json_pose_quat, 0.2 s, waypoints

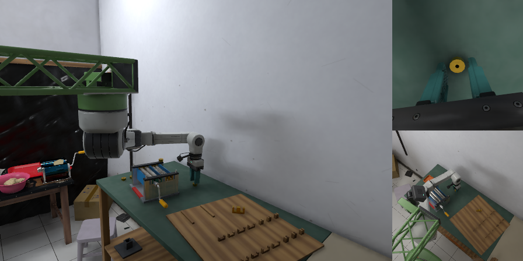R 878 118 36, 1 0 -100, 27 96 0, 34. Base. Camera -2 -701 569, 72 67 -21, 69 -73 4
{"arm": {"position": [0.878, 0.118, 0.036], "rotation": [0.003, 0.134, 0.991, -0.001], "gripper": 0.034}, "base": [0.000, 0.000, 0.000]}

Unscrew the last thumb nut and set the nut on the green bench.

{"arm": {"position": [0.866, 0.139, 0.072], "rotation": [-0.001, 0.290, 0.957, -0.004], "gripper": 0.038}}
